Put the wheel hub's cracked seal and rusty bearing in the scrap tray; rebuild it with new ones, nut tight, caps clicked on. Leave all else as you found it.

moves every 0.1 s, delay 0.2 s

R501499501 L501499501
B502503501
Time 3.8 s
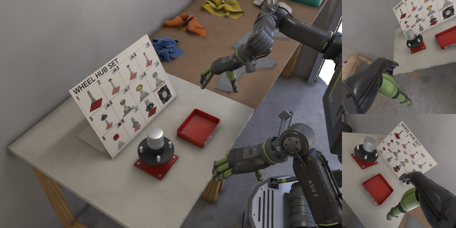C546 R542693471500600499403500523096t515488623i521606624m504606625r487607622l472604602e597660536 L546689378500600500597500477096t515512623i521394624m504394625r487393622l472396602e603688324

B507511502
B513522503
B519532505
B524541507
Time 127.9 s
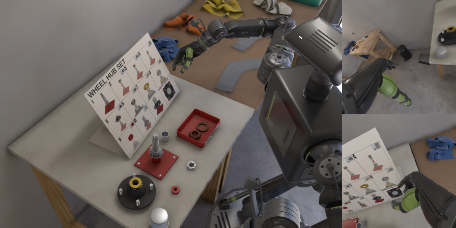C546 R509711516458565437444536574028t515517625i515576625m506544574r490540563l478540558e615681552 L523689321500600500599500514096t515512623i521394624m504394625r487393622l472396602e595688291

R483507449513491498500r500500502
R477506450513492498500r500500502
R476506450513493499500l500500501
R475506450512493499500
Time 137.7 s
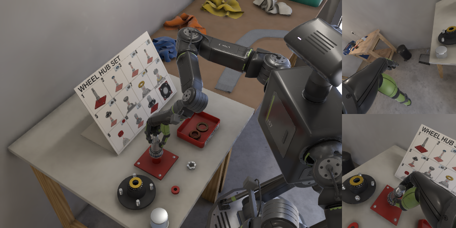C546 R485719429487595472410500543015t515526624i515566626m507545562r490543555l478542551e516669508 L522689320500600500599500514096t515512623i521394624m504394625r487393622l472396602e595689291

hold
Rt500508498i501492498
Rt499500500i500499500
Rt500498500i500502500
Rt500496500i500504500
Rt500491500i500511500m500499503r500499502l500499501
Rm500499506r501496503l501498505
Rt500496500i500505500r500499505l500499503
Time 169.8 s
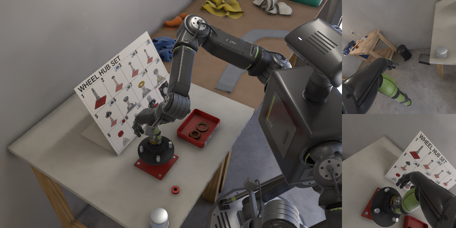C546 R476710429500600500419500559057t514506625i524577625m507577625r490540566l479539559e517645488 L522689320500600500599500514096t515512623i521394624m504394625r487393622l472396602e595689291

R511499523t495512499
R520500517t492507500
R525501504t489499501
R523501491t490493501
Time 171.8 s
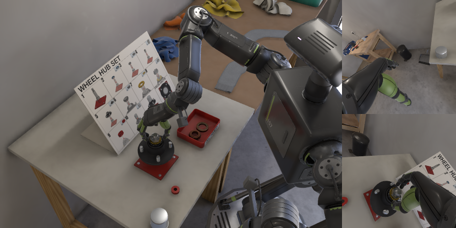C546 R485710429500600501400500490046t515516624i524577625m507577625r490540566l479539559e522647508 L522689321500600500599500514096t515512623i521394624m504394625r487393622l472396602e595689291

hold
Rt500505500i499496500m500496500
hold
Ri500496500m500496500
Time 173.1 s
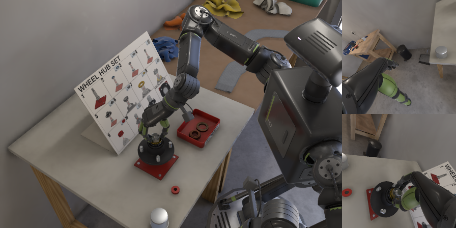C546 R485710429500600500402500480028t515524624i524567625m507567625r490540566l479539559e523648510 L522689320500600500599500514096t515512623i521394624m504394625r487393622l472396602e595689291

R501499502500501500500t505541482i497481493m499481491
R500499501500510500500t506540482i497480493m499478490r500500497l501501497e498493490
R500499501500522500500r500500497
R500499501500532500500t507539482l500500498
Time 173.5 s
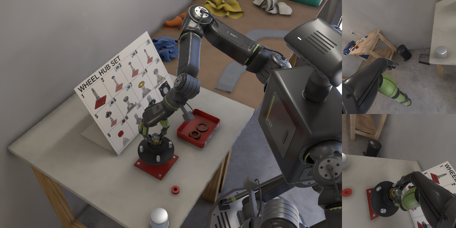C546 R485710429500600500401500486024t513528624i524566625m506567625r490540563l479539556e522647508 L522689320500600500599500514096t515512623i521394624m504394625r487393622l472396602e595689291

R500499501500539500500r500500497l500500498
R500499501500542500500
R500499501500543500500r500501497l500501498
R500499502500544500500e496497461
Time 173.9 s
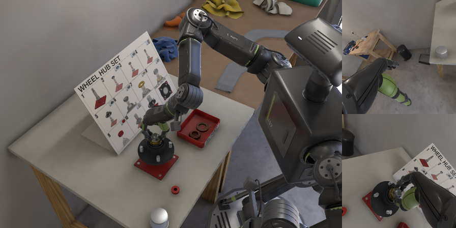C546 R485710429500600500408500539024t513527624i524566625m504566625r490540559l479540553e519644494 L522689320500600500599500514096t515512623i521394624m504394625r487393622l472396602e595688291

R501499502500543500500e501491460
R501499502501543500500r499501498l500501499
R500498502500542500500
R500498502500536500500
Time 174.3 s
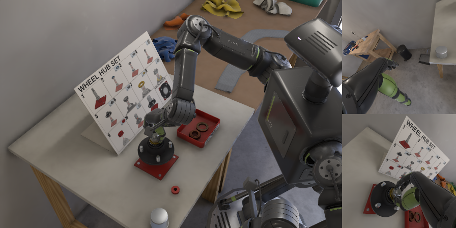C546 R485710429500600500457500590023t513528624i524566625m504566625r490541557l478541552e518642478 L522689320500600500599500514096t515512623i521394624m504394625r487393622l472396602e595689291

R501499502500528500500t506531488i497485495m501485493r500501500e501501481
R501498502500516500500t502511498i499495499m501495498r501500500
Rt500499500i500501500m500501500
Rt500497500i500503500m499503500r500499500
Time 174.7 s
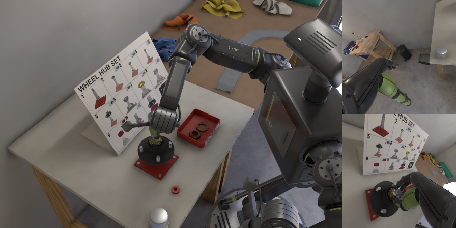C546 R485710429500600500489500599025t513526624i524566625m505566625r490542557l478541551e518643471 L522689320500600500599500514096t515512623i521394624m504394625r487393622l472396602e595689291

R501499502t500496499i500505500m499506500
Rt501489499i500512500m500511500r499499504l501498503
Rt502489500i500509500m501509500r500499504l501497503
Rt502494500i500505500m502505500r500501505l500499505
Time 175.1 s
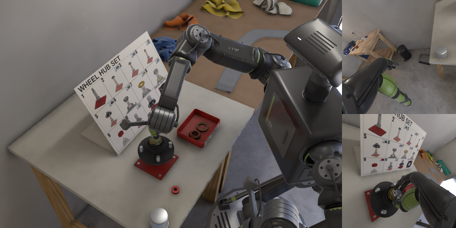C546 R485710429500600500489500599037t513521624i524572625m504572625r490541558l478541552e518643471 L522689320500600500599500514096t515512623i521394624m504394625r487393622l472396602e595689291

Rt501500501r500500505l500500503
Rl500499503
Rr500499503l501499502
Rt500501500r500500502l500500502
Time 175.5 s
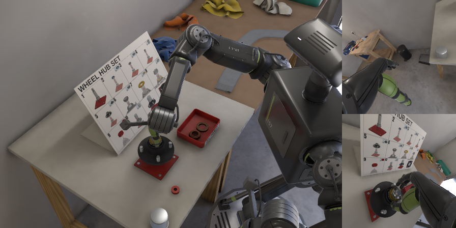C546 R485710429500600500489500599047t515515624i524577625m506577625r490540564l479539557e517643471 L522689320500600500599500514096t515512623i521394624m504394625r487393622l472396602e595689291

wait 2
R501499501500489500500l500500501
R501499501499478500500
R500499502499468500500
R500499502500461500500
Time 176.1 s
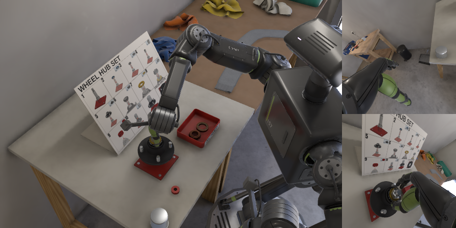C546 R485710429500600500473500596046t515516624i524577625m506577625r490540566l478539559e518642473 L522689320500600500599500514096t515512623i521394624m504394625r487393622l472396602e595689291

R501499501500458500500e505490527
R501499501499459500500
R501499501499465500500
R501499501500474500500
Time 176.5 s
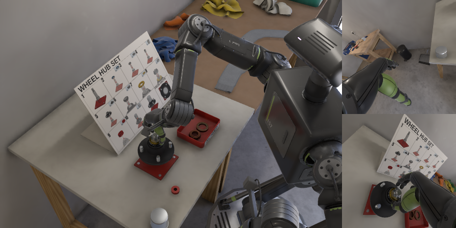C546 R485710429500600500428500569046t515516624i524577625m506577625r490540566l478539560e520639485 L522689320500600500599500514096t515512623i521394624m504394625r487393622l472396602e595688291

R501499501500486500500
hold
hold
Rt500505500i500495500m500495500
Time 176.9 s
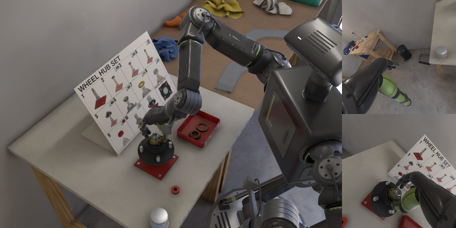C546 R485710429500600500409500542046t515516624i524577625m506577625r490540566l478539560e521639491 L522689320500600500599500514096t515512623i521394624m504394625r487393622l472396602e595689291

R500499502500500500500
Rt500505500i500495500m500495500
Rt500504500i500495500m500495500
R501499501t500504500i500495500m500495500
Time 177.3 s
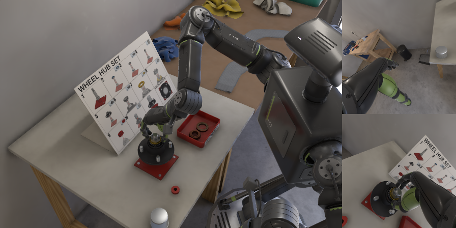C546 R485710429500600500409500542038t515520625i524573625m506573625r490540566l478539560e521639491 L522689320500600500599500514096t515512623i521394624m504394625r487393622l472396602e595689291

Rt500504500i500495500m500495500
Rt500505500i500495500m500495500
Rt500500499i500494500m500495500
Rt501508498i499496499m500496499
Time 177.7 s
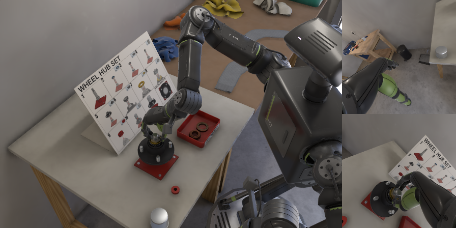C546 R485710429500600500409500542029t515523625i524568626m506567625r490540566l478539560e521639491 L522689320500600500599500514096t515512623i521394624m504394625r487393622l472396602e595689291

Rt502524492i498489496m500490495r500500498l501501498
Rt504539485i497483494m499483492r500500497
Rt506541482i497480492m499481490l501501497
R501499501499502500500m499479490r500500497
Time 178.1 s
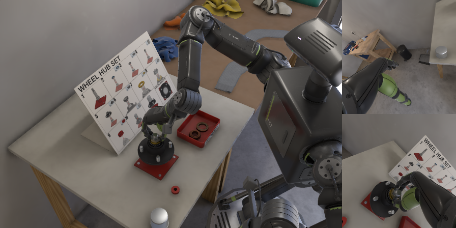C546 R485710429500600500409500542026t514525624i524565625m506566625r490540565l479539559e521639491 L522689320500600500599500514096t515512623i521394624m504394625r487393622l472396602e595689291

R500499501499509500500i496479492r500500497l500500498
R500499501500519500500r500500497l500500498
R500499500500528500500r500500497l500500498
R500499501500535500500
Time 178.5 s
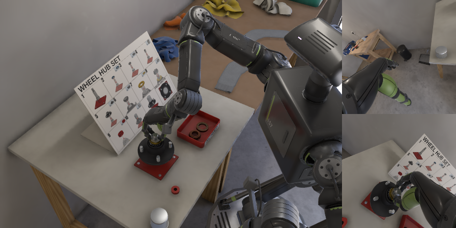C546 R485710429500600500416500555023t514527624i524566625m503564625r490540561l479540555e520639488 L522689320500600500599500514096t515512623i521394624m504394625r487393622l472396602e595689291

R501498501500537500500t507539482i497478492r500501497l500501498
R501498501500537500500e498504473
R500498501500532500500
R501498502500524500500t505530488i498483494m502485493l500500499
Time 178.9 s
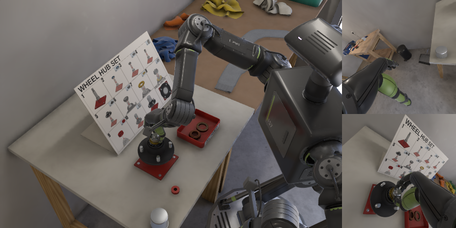C546 R485710429500600500450500586023t514527624i523566625m503564625r490541558l478541553e518641476 L522689320500600500599500514096t515512623i521394624m504394625r487393622l472396602e595689291

R500498502499514500500t501511497i499494498m501495498
Rt500499500i500501500m500501500r500500501l500500501
Rt500497500i499503500m499503500
Rt500496500i500505500m499506500
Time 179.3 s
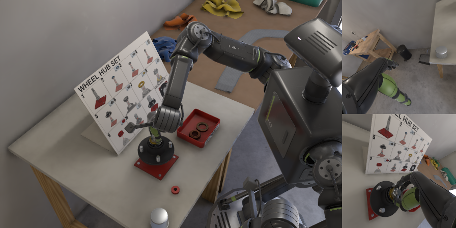C546 R485710429500600500478500597024t513526624i524566625m504564625r490541557l478541552e518642472 L522689320500600500599500514096t515512623i521394624m504394625r487393622l472396602e595689291

Rt502490500i500513500m500512500r500500502l500500502
Rt502490500i500509500m502510500
Rt502494500i500505500m503506500r500501504l501498503
Rt501499500r500500504l501498503
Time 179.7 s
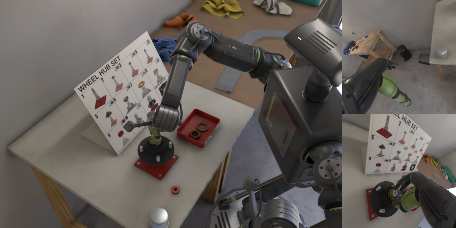C546 R485710429500600500478500597045t514516624i524578626m503575625r490541560l478541555e518642473 L522689320500600500599500514096t515512623i521394624m504394625r487393622l472396602e595689291

Rt500502500
Rl500500502
Rr500500502l500500502
hold
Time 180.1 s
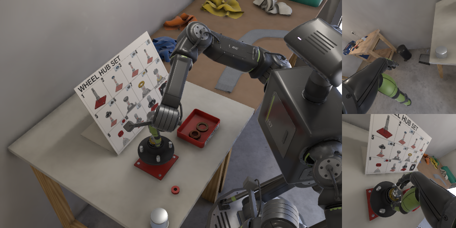C546 R485710429500600500478501597046t515516624i524578625m506577625r490541564l479539558e518642473 L522689320500600500599500514096t515512623i521394624m504394625r487393622l472396602e595689291

hold
R501499501500489500500r500499501
R501499501500478500500
R501499502500468500500
R501499502500461500500
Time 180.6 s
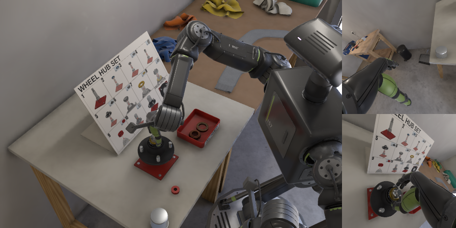C546 R485710429500600500462500593046t515516624i524578625m506577625r490540566l479539559e518641475 L522689320500600500599500514096t515512623i521394624m504394625r487393622l472396602e595689291

R501499502499458500500
R501499501499459500500e506495532
R501499501500465500500
R501499501500473500500
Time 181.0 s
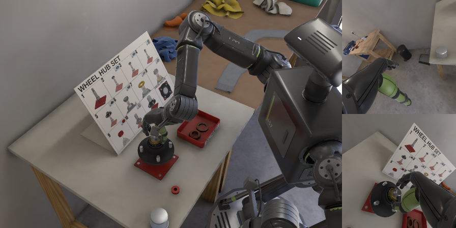C546 R485710429501600500416500554046t515516624i524578625m506577625r490540566l479539559e520639488 L522689320500600500599500514096t515512623i521394624m504394625r487393622l472396602e595689291

R500499501499485500500
hold
hold
Rt500505500i500495500m501495500
